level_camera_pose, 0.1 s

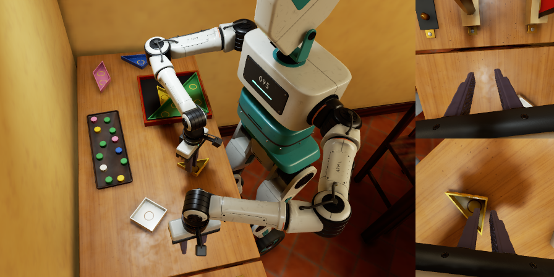R 24 1046 688, 0 100 0, -52 0 -85, 20. L 34 977 364, 0 100 0, -95 0 -31, 40. Base. Camera 1096, 6 79 62, 100 -8 0
R506761422500600500448500415020 L509744341500600500405500469040 B500500500

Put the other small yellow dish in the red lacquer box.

R506765422
